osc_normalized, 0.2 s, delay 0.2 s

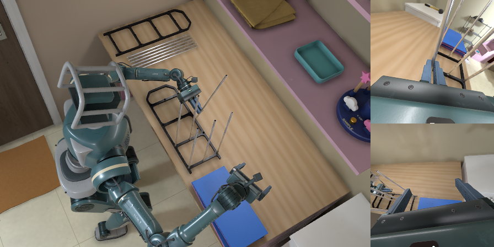R 513 -413 446, 74 36 -57, 44 -90 0, 110. L 525 85 108, 29 -90 -32, -93 -34 13, 7. Base. Camera 8 -785 1728, 23 44 -87, 94 -32 8

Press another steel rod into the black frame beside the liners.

[0.000, 0.000, 0.000, 0.000, 0.000, 0.000, -1.00, -0.053, -0.071, -0.017, -0.051, -0.069, -0.068, 1.00, 0.000, 0.000, 0.000]
